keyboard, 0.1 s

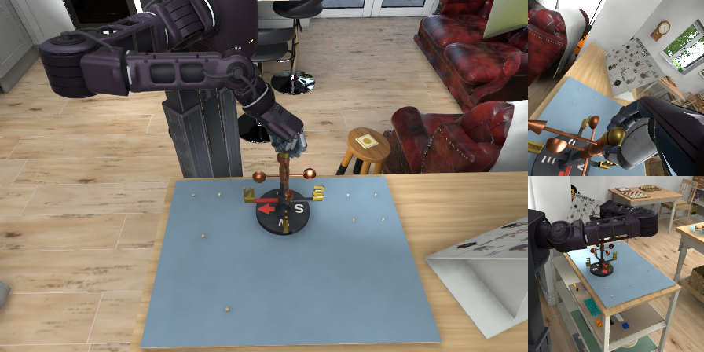R 40 483 509, 0 100 1, 95 0 -31, 18, tips 11 24 104, 20 53 105, 4 56 105, -8 33 49, -18 34 44. Base. Camera 721, -1 74 67, 100 1 0

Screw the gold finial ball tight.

> e11 x14
